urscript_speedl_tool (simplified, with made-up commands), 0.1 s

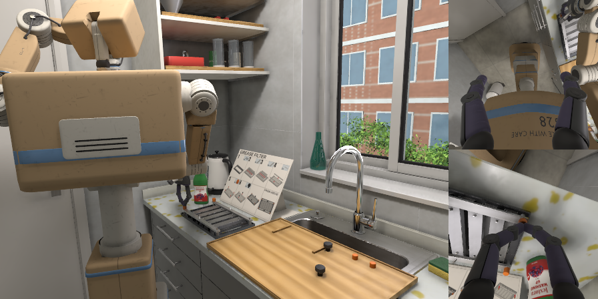R -211 489 1369, 0 100 1, -75 0 66, 0, tips 0 -5 145, 0 5 146. L -414 48 1150, 0 100 0, 98 0 20, 126, tips 0 75 146, 0 -74 147. Base. Camera 552, -1 17 99, 100 4 0

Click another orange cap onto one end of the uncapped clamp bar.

right: speedl(in_tool([0.002, 0.001, 0.010, 0.00, 0.00, 0.00]), a=5)
right: rq_move(255)
right: set_thumb([0.000, 0.000, 0.000])
right: set_index([0.000, 0.000, 0.000])
left: speedl(in_tool([0.000, 0.000, 0.000, 0.00, 0.00, 0.00]), a=5)
left: rq_move(0)
left: set_thumb([0.000, 0.000, 0.000])
left: set_index([0.000, 0.000, 0.000])
set_base([0.000, 0.000, 0.00])
